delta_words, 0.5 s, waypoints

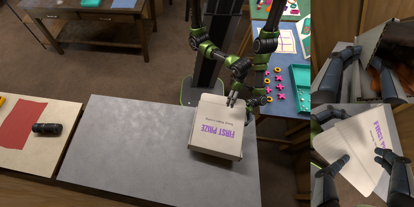R 371 931 483, -17 79 -59, -58 -56 -59, 59, tips 0 -39 145, 12 37 147, -12 37 146. L 438 1031 393, -41 -10 -91, -90 -8 42, 0, tips 0 5 143, 12 -8 145, -12 -12 147. Base. Camera 1943, -8 88 47, 100 9 0

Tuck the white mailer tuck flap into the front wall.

R right 6 up 6 near 2 tipaway 0 open 3t500497500i500500500m500501500 L down 7 near 4 tipaway 2t500482490i500514494m500523488 B500500500
